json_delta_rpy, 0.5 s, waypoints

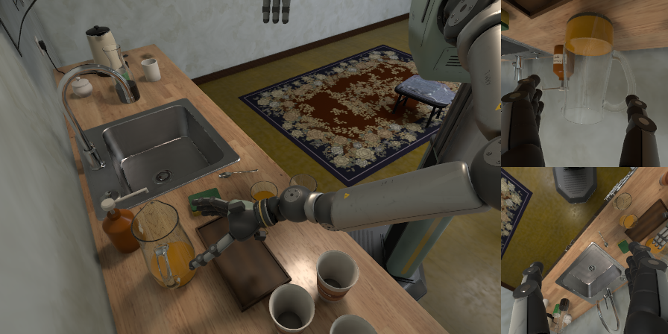R 480 79 495, 0 0 -100, 0 100 0, 126, tips 0 -75 145, 23 74 147, 0 74 147, -23 74 147. L 579 552 153, 90 25 -37, -27 96 0, 126, tips 0 76 145, 23 -74 147, 0 -74 147, -23 -74 147. Camera 350 888 716, 20 -70 -69, -97 -24 -5

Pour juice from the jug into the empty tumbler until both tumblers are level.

{"right": {"position": {"x": -0.1, "y": 0.0, "z": -0.1}, "rotation": {"roll": 0.1, "pitch": 0.0, "yaw": 0.0}}, "left": {"position": {"x": 30.0, "y": 11.0, "z": -19.9}, "rotation": {"roll": 0.0, "pitch": 0.1, "yaw": -0.7}}}
